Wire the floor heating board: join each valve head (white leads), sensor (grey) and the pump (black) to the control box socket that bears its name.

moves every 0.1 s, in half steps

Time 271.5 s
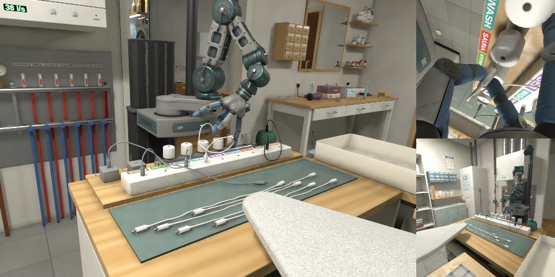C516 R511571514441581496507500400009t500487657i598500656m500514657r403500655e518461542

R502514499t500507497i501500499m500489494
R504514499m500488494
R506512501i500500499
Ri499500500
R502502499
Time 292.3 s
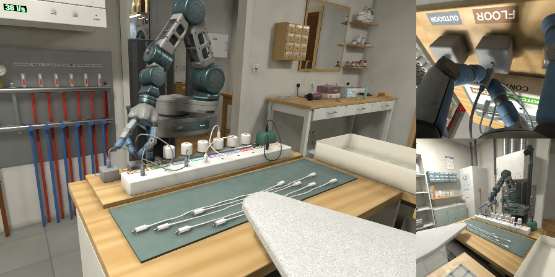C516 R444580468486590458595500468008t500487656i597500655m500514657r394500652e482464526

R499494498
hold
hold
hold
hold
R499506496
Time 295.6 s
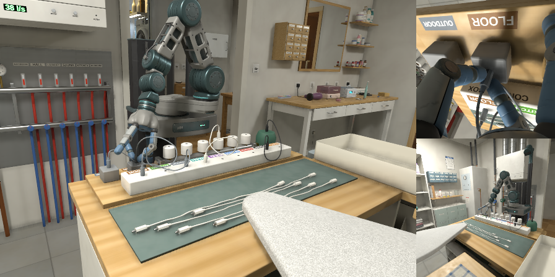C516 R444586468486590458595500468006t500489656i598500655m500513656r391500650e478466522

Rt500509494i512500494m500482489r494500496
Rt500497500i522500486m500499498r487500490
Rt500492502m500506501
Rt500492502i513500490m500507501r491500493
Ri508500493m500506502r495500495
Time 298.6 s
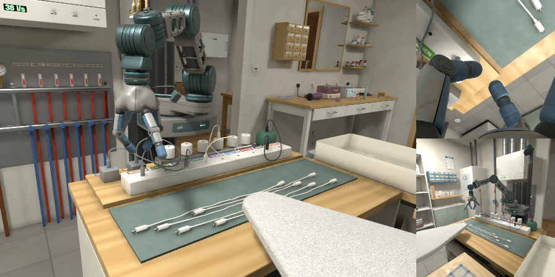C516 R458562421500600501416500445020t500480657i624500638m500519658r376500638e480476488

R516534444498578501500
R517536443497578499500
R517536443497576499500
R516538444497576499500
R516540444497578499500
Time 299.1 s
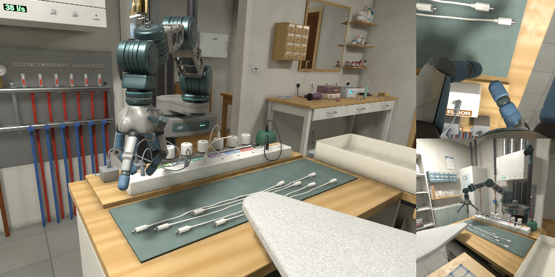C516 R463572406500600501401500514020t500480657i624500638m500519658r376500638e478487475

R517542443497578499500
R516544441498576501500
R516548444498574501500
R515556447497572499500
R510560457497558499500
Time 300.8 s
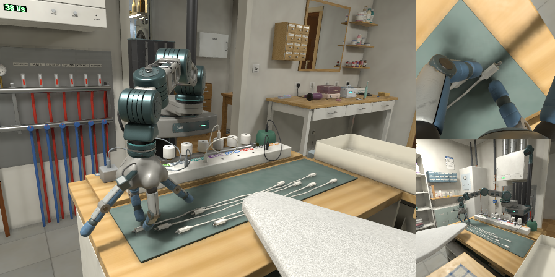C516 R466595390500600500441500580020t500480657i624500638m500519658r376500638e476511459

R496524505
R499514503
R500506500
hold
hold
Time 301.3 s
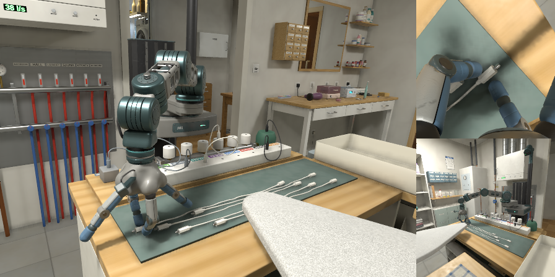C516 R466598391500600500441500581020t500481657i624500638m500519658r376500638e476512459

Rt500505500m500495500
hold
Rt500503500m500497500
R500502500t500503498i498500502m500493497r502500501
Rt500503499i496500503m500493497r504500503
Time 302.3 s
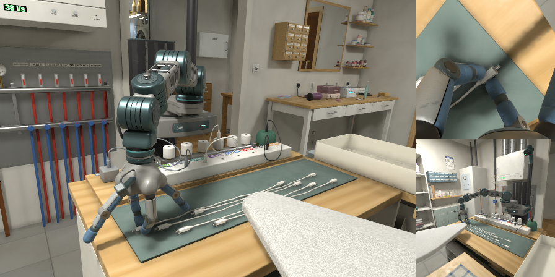C516 R466598391500600500441500581008t500487657i617500644m500513657r385500645e476512459

R500498500i496500503r504500503
R500494500i495500504
R500484500
R500470500
R501450502
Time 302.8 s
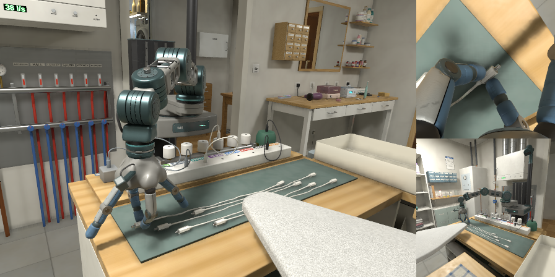C516 R466594391500600500441500581008t500487657i612500648m500514657r388500647e476510460

R501432504i501500499m500496498r501500501
R501420519504504499500
R502422542510512501500
R503432565514518503500i499500501
R505446580518522505500
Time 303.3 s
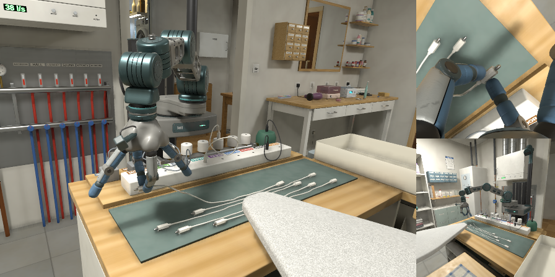C516 R466575401499600506449494586008t500487657i612500648m500513657r388500648e478498466

R505456588519524507500
R506466592520526508500i501500499
R506474597521526510500i503500498m500497499
R506480597523524509500
R505494595521524510500i501500499
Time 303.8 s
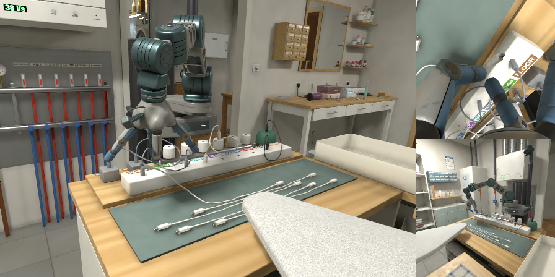C516 R467567426496597523470477593004t500489656i615500646m500511656r388500648e485486477

R506514592519524511500i502500499m500497499
R505538576517520511500
R504560545512512507500t500503501i510500492m500498501r488500490
R501564519m500499502
R500554507503502501500t500503501m500498502
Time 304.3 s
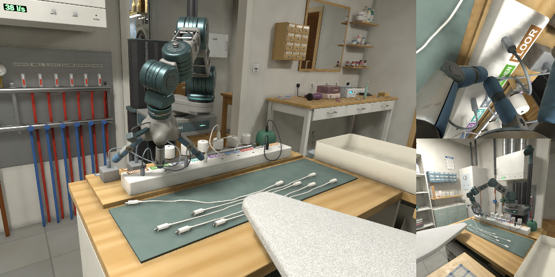C516 R468579440494594533483466593000t500491657i622500640m500509657r379500640e488486480

R499540503t500504500m500496501
R500528500t500504498i499500500m500495497r500500501
R500514500t500505498i497500503m500494497r503500503
Rt500505498i495500505m500494497r506500505
Ri493500505r506500505
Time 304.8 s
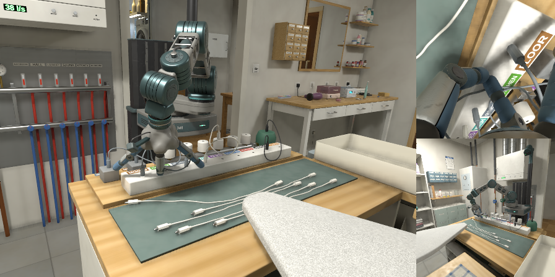C516 R468584440494594534484466593000t500493658i620500642m500508658r381500642e488489479

Ri496500504r506500505
Ri497500503r506500505
Rt500503498i496500503m500495497r504500503
Ri499500500r501500500
Rt500504498i501500499m500494497r499500499
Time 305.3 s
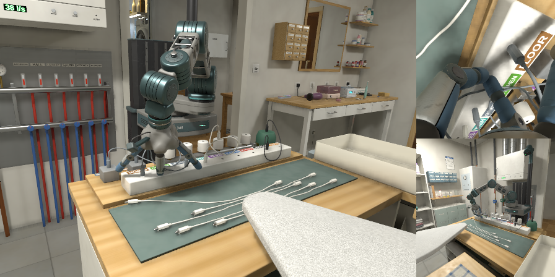C516 R468584440494594533484466593000t500493658i615500646m500508658r387500647e488489479

Ri498500501r501500501
hold
Rt500503498r502500501
Rt500498499i503500498m500500498r497500497
Rt500491500i508500494m500508499r491500493
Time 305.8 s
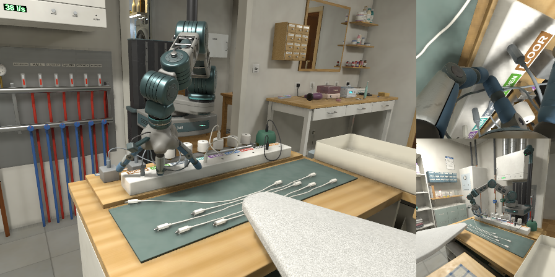C516 R468584440494594533484466593000t500491657i615500646m500509657r386500646e488489479

Rt500488500i510500492m500511500r489500491
Ri508500493
hold
hold
hold
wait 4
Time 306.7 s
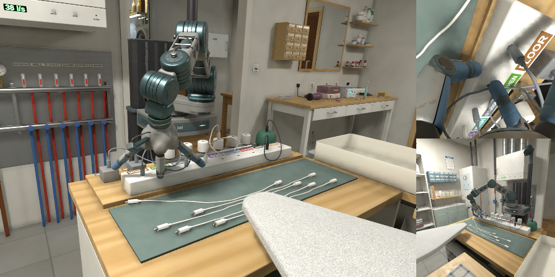C516 R468584440494594533484466593020t500480658i624500638m500519658r376500639e488489479

R500484500
R500450500
R504418502499496498500
R509400503495490496500
R519402507490480492500
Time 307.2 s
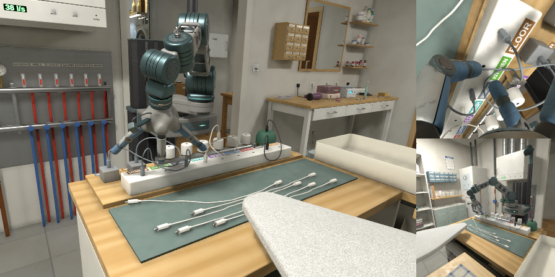C516 R469569440494595531480468593020t500480658i624500638m500519658r376500639e489482483

R534418511481464486500
R545440513476450482500
R553462518475442483500
R556480516477436487500
R562492517481430489500
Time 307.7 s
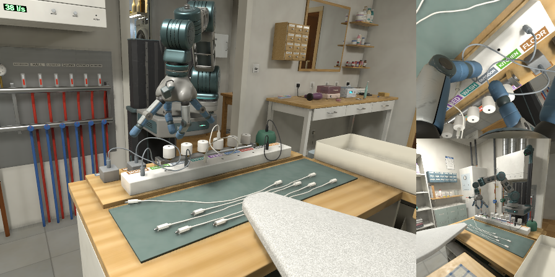C516 R481555443498600510437491577020t500480658i624500638m500519658r376500638e495470505

R564500517484428491500
R566506516489426495500
R566510516493424497500
R569514517496422498500
R568516515499422498500
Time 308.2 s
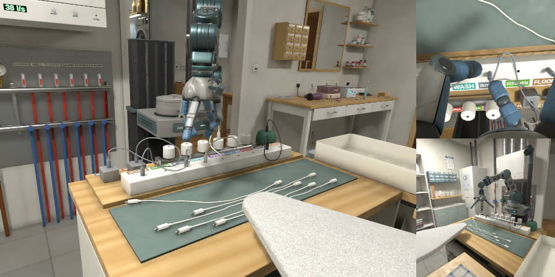C516 R499557447500600500402500519020t500480658i624500638m500519658r376500638e501467515

R568518515500424500500
R568522515500424500500
R569522517500424500500
R569522517500424500500
R569524517500424500500
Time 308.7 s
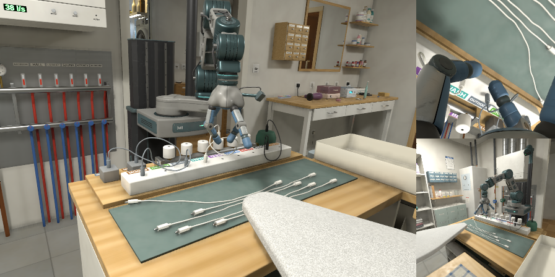C516 R517562451500600500413500450020t500480658i624500638m500519658r376500638e508467516

R566526516500422500500e528514503
R566526516502422499500
R568526515500424500500
R567528513500424500500
R566530516500424500500
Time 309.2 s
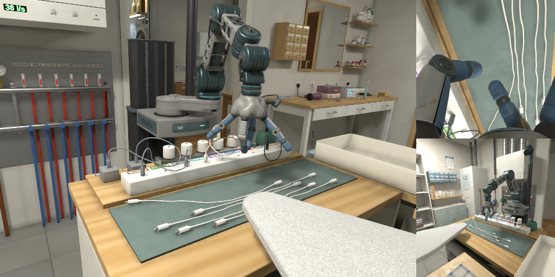C516 R535570455500600500467500406020t500480658i624500638m500519658r376500638e515471516

R567532518500424500500
R569534517499424498500
R568536515499424498500
R565542515500426500500
R560554515500430500500
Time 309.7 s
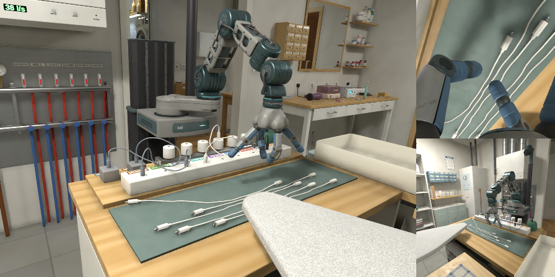C516 R553579459500600500536500407020t500480658i624500638m500519658r376500638e524475513

R551562512500442500500
R530562506499466498500
R514552503499486498500
R503528501
hold
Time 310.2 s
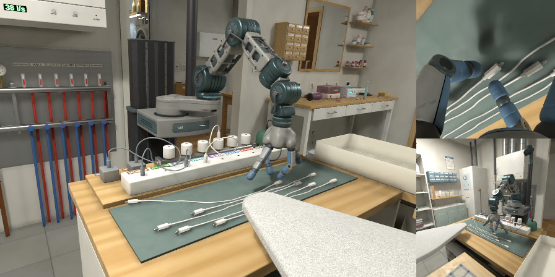C516 R560593461500600500562500421020t500480658i624500638m500519658r376500638e530482508

R498500501500500500500
hold
R500500500
R504508495
R507518493500498500500
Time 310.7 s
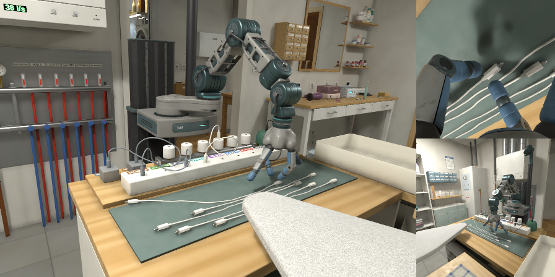C516 R561594461500600500562500421020t500480658i624500638m500519658r376500638e531483508

R507522493
R503516498
R497508502e501506504
R493502507
R492498513
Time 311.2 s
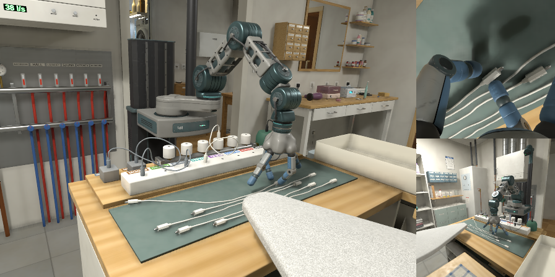C516 R560597461500600500562500422020t500480658i624500638m500519658r376500638e532485507

R491498511
R497502502
R504504495
R506508494m500501500
R502512496
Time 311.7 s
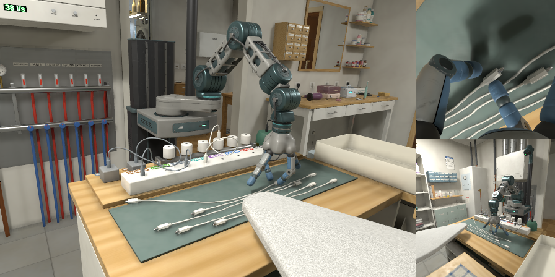C516 R560598461500600500562500422021t500480658i624500638m500520658r376500638e532485507

R500510500
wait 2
R500500500
R500498500
R502498499
R502498496
R502500496
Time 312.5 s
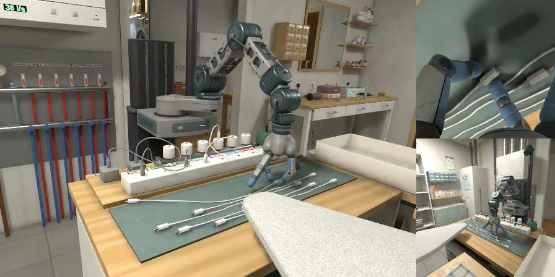C516 R561598461500600500562500422021t500480658i624500638m500520658r376500638e532486507

R501504497
hold
hold
Rt500505500m500495500
hold
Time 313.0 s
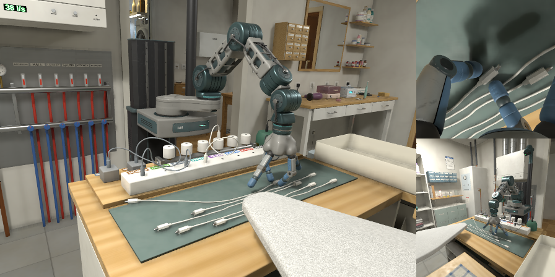C516 R561598460500600500562500422017t500482658i624500638m500519658r376500638e532486506

Rt500505500m500494500
Rt500503499i498500502m500494498
Rt500503498i496500503m500493497r503500503
Rt500501500i501500500m500498499r500500499
hold
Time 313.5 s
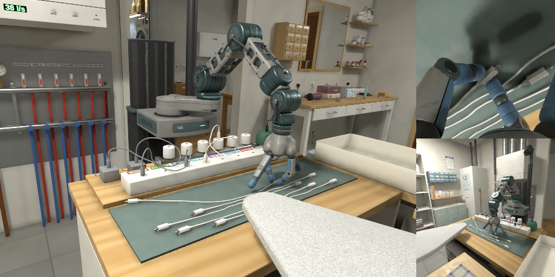C516 R561599460500600500562500422009t500486657i623500639m500514657r377500639e532486506

Rt500502499i499500502m500496498r501500500
Ri495500505r503500503
Rt500502499m500495498r506500505
R500498500r507500505
R500494500i498500502r505500504
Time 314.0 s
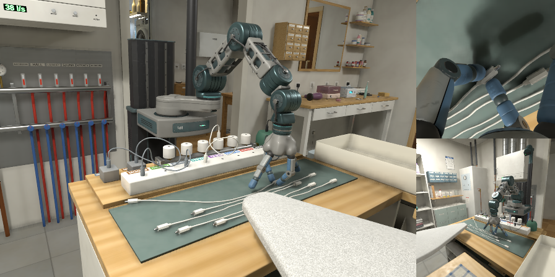C516 R561598460500600500562500422008t500487657i619500643m500514657r383500644e532486506

R500482500r506500504
R500470500
R519464504
R554466512
R584470519
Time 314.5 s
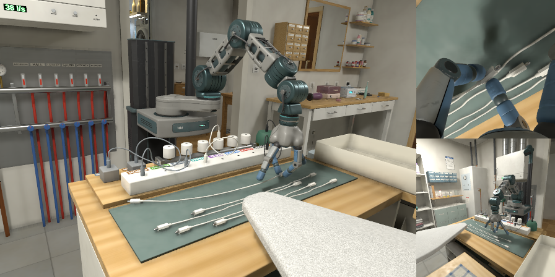C516 R568591462500600500562500422008t500486657i618500644m500513657r388500647e533483509

R599470523
R602468524
R604466522
R603466525
R601464526
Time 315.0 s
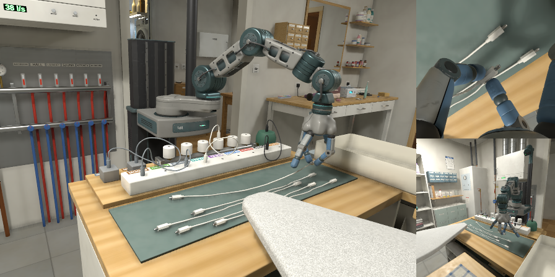C516 R595582468499600500562500422008t500486657i618500644m500513657r388500647e544489513

R598460529
R595454531
R566448538
R515440545503496501500
R463440541505492504500e475446538
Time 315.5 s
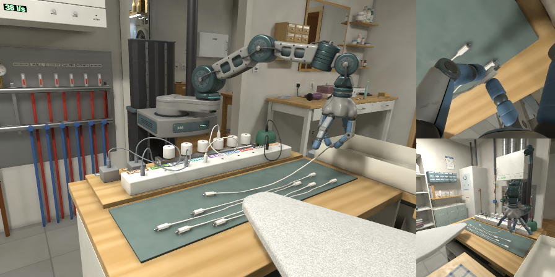C516 R610568478498600501564502423008t500486657i618500644m500513657r388500647e552494516

R421454533504490507500e459426539
R400470523507490510500e448428534
R391478517508488512500
R390484515509486513500
R390488515509486513500
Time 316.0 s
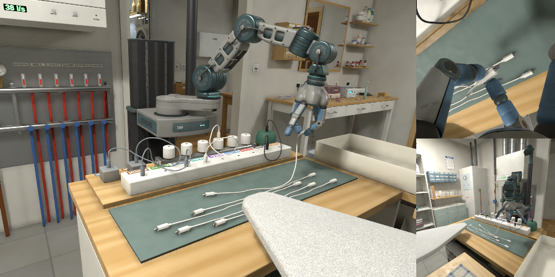C516 R584561484490599506571511431008t500486657i618500644m500513657r388500647e539477525

R388492512511486512500
R387496510512486514500
R387502510512486514500
R390508511513484516500
R394524510513484516500
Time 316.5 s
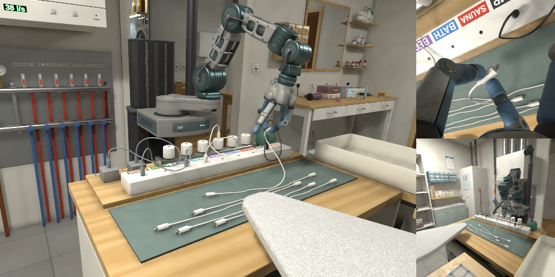C516 R555561488478597514578526443008t500486657i618500644m500513657r388500647e527468528

R402546507512486514500t500503499i499500501m500497499r500500501
R424566505509488511500
R453578502507492507500
R479576502m500496498r498500498
R494560502r495500496
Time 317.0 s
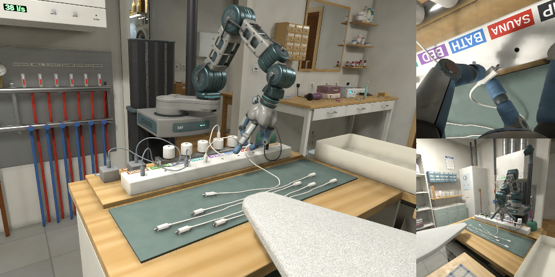C516 R541579489471594518580534451008t500487657i617500645m500514657r387500647e527470522

R498542501r497500497
R498530501r501500501
R496522501
R494514502r504500502
R496510501503502498500r499500499
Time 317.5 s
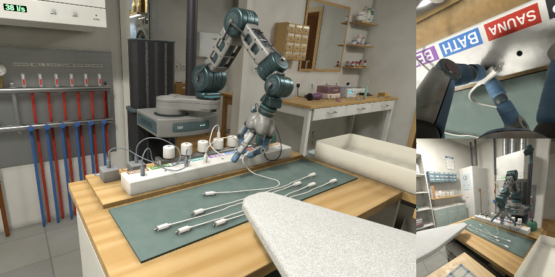C516 R540585489471594518580534451008t500487657i617500645m500513657r388500648e530473518

R496510501512506492500
R494510499521508488500m500497499r501500501
R493512497529512483500
R493512497536514478500
R493512497539516476500
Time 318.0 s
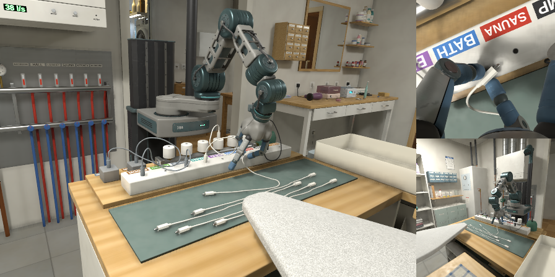C516 R540586489487590541580534450009t500486658i617500645m500513656r388500648e524475507

R492510498539516476500t500505498m500498500r499500499
R492510498538516477500t500504499m500496499
R494508502528512481500
R495508503t500503498r501500500
R498500504
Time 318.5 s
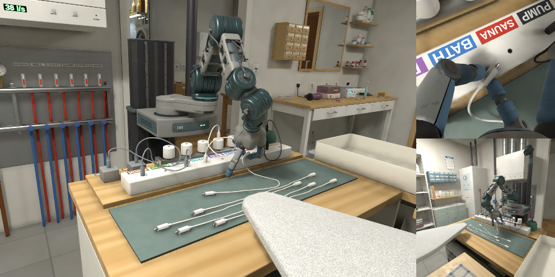C516 R539586488504579561580534451009t500487657i617500645m500515658r388500647e514483490

R501490502
R501484502
hold
hold
hold
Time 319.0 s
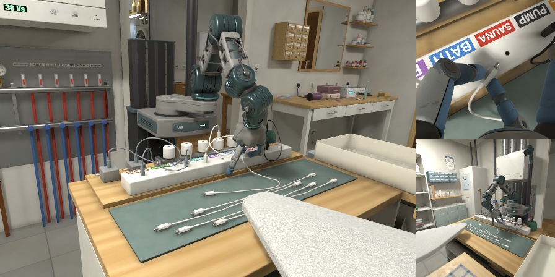C516 R540584489504579561580534451009t500486657i617500645m500515658r389500648e514482491

R502462499501502502500t500504498m500492496
R504426499497504507500t500506498i498500502m500490495r503500502
R506420508488512522500i496500503r505500503e504456567
R508434519480520539500i495500504m500490495r505500504
R511454524473526549500t500506497r506500503
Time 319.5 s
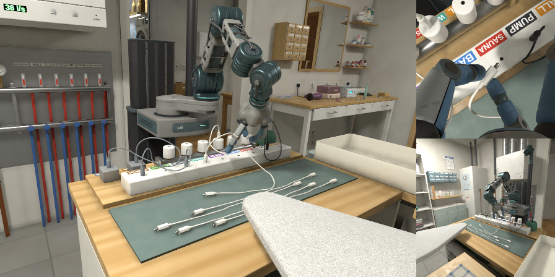C516 R541569490494585552566543438009t500487657i613500648m500514658r393500651e515474503

R510474522468528550500i496500503r507500504
R511488524465528549500r508500504
R511494524463528549500
R511498524459530546500
R511502524457530543500
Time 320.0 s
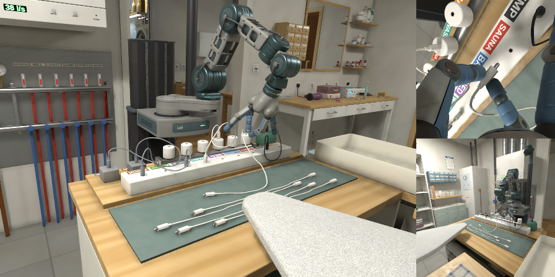C516 R542566496468590529527538412008t500487657i609500650m500514658r401500655e525469523

R509508525454528543500
R509514525453528541500
R509526525452528539500
R510542522456524534500
R507554514469514523500
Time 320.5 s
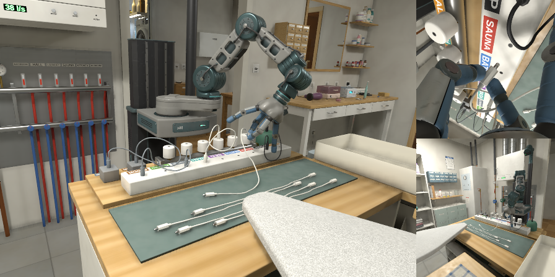C516 R544573501443582506496505400008t500487657i609500650m500514658r402500655e541475532

R502558506485506510500
R498538501494502502500
hold
hold
hold
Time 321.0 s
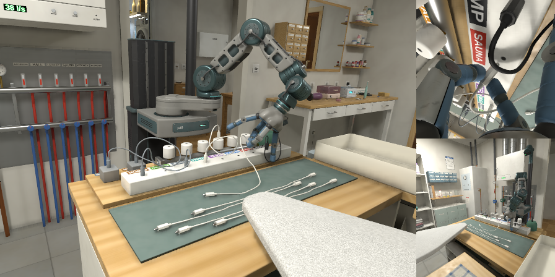C516 R544580501442581503494500400008t500487657i609500650m500514658r402500655e546479533

hold
hold
hold
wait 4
R504506499t500507496m500487493
R509510499r501500501
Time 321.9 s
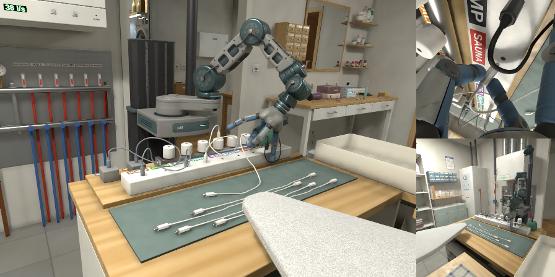C516 R545580501442581504494500400008t500487657i609500650m500514658r402500655e546479533

R509512499
R504510499
R503506501
hold
R504500499499500498500
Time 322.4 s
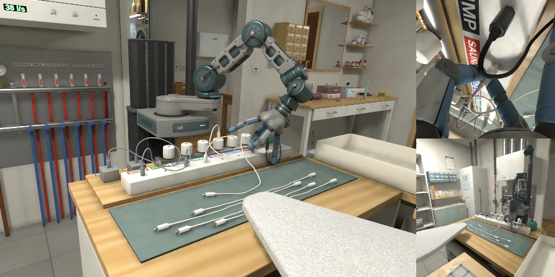C516 R546582501442581504494500400008t500487657i609500650m500514657r403500656e547481532

R507500500499500496500
R509498499500500493500
R509500499500500493500
R509500499500500493500
R509500499498500494500
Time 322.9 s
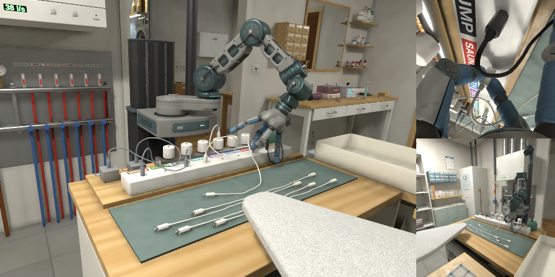C516 R548582501446584503494500400008t500487657i609500650m500514657r403500656e546479533

R504500499499500496500
hold
hold
hold
hold
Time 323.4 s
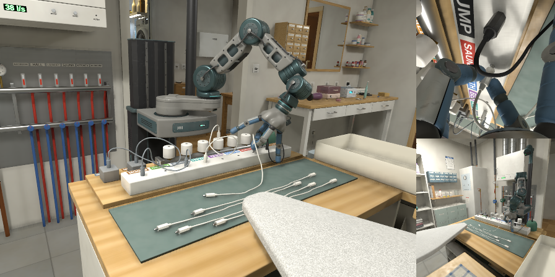C516 R548582501447585503494500400008t500487657i609500650m500514657r403500656e545479533

hold
hold
hold
hold
hold
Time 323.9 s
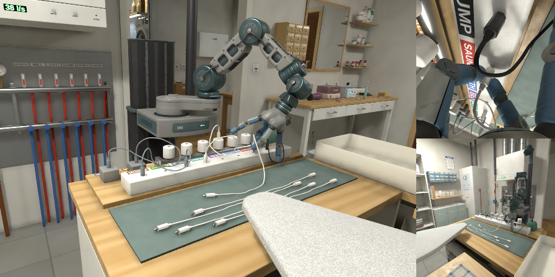C516 R548582501447585503494500400008t500487657i609500650m500514657r403500656e545479533

hold
Rt500513493i502500499m500478487r497500498
R500506500t500521487m500467477r496500498
R500508500t500524485i501500499m500464473r498500499
R500510500t500523485r501500500
R500514500i499500501r502500501
